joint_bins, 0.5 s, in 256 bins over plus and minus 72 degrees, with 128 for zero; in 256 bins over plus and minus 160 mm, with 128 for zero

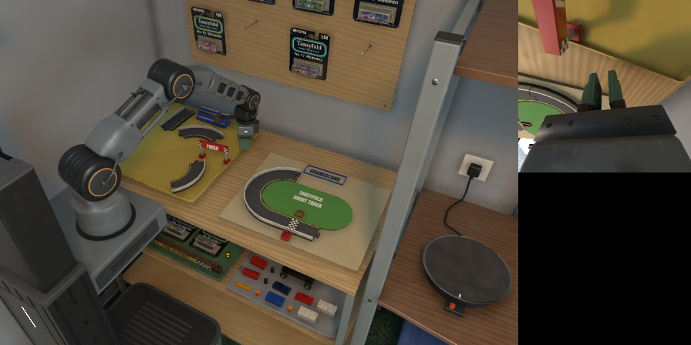R joints 12 58 71 3 54 -135, 611 -111 64, -3 5 -100, 86 51 0, 15. Torso joints 512. Base. Camera -428 -750 975, 66 37 -65, 49 -87 0

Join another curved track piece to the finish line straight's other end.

107 141 102 135 139 184 39 128 128 128 128
